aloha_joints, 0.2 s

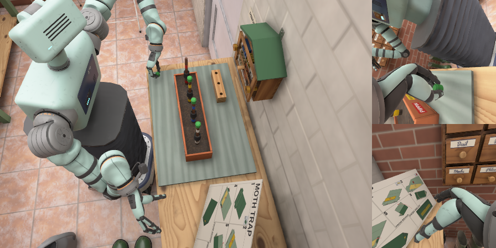R joints 33 17 24 144 52 -164 148, 429 -411 1045, 75 -2 -66, -4 -100 -2, 81, tips 13 -10 103, 18 89 104, 3 90 105. L joints 98 99 -122 138 -71 33 78, 300 241 863, 27 -7 -96, 40 92 5, 12, tips 13 -27 104, 20 -51 105, 5 -52 105. Torso joints 216. Base. Camera 531 -505 1857, -6 44 -90, 99 10 -2
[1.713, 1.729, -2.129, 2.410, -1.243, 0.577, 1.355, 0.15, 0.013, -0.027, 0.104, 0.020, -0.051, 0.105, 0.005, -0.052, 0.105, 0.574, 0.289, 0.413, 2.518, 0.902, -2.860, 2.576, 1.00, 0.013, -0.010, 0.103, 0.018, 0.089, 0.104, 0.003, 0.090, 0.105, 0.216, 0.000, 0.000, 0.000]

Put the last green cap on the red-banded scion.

[1.823, 1.751, -2.032, 2.391, -1.186, 0.746, 1.391, 0.00, 0.014, -0.037, 0.101, 0.019, -0.046, 0.104, 0.005, -0.047, 0.103, 0.573, 0.290, 0.411, 2.515, 0.901, -2.858, 2.577, 1.00, 0.013, -0.010, 0.103, 0.018, 0.089, 0.104, 0.003, 0.090, 0.105, 0.216, 0.000, 0.000, 0.000]
